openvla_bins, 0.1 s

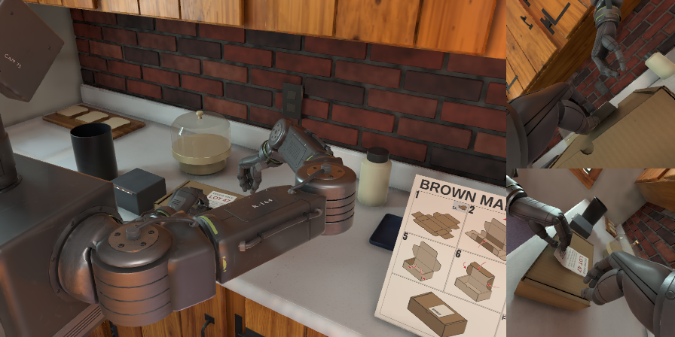R -9 50 1100, -6 86 51, -71 -40 59, 7, tips 12 29 104, 18 49 105, 3 49 105, -11 50 102, -23 52 91. L -123 92 1112, 40 20 90, -29 95 -8, 0, tips 13 -34 104, 18 -44 105, 3 -44 105, -11 -41 101, -23 -40 92. Base. Camera 1589, 0 -89 -46

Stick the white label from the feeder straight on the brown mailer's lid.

128 128 128 128 128 128 23 128 128 128 128 128 128 128 128 128 128 128 128 128 128 128 128 128 128 128 128 128 0 128 128 128 128 128 128 128 128 128 128 128 128 128 128 128 128 128 128
